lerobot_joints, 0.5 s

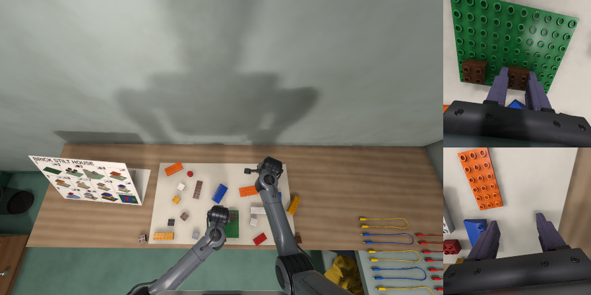R joints -1 -5 -8 82 33 -81 56, 408 -203 871, 0 0 -100, 99 17 0, 61. L joints -14 0 -46 86 35 -72 10, 223 9 834, 0 0 -100, 3 100 0, 31. Torso joints 657. Base. Head 0 68. Camera 217 0 1765, 37 0 -93, 0 -100 0
{"right_j1.pos": -0.8, "right_j2.pos": -5.0, "right_j3.pos": -7.5, "right_j4.pos": 82.1, "right_j5.pos": 32.6, "right_j6.pos": -80.8, "right_j7.pos": 55.5, "right_grip.pos": 65, "left_j1.pos": -14.4, "left_j2.pos": 0.4, "left_j3.pos": -46.3, "left_j4.pos": 85.7, "left_j5.pos": 35.4, "left_j6.pos": -72.5, "left_j7.pos": 9.8, "left_grip.pos": 32, "t1.pos": 657.2, "forward.pos": 0.0, "left.pos": 0.0, "turn_left.pos": 0.0, "pan.pos": -0.1, "tilt.pos": 68.0}

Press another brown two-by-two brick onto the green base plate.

{"right_j1.pos": -0.8, "right_j2.pos": -4.9, "right_j3.pos": -7.6, "right_j4.pos": 82.2, "right_j5.pos": 32.6, "right_j6.pos": -80.9, "right_j7.pos": 55.5, "right_grip.pos": 65, "left_j1.pos": -14.5, "left_j2.pos": 0.2, "left_j3.pos": -46.1, "left_j4.pos": 85.4, "left_j5.pos": 35.2, "left_j6.pos": -72.2, "left_j7.pos": 9.9, "left_grip.pos": 48, "t1.pos": 657.5, "forward.pos": -0.1, "left.pos": 0.1, "turn_left.pos": 0.0, "pan.pos": 0.0, "tilt.pos": 68.0}
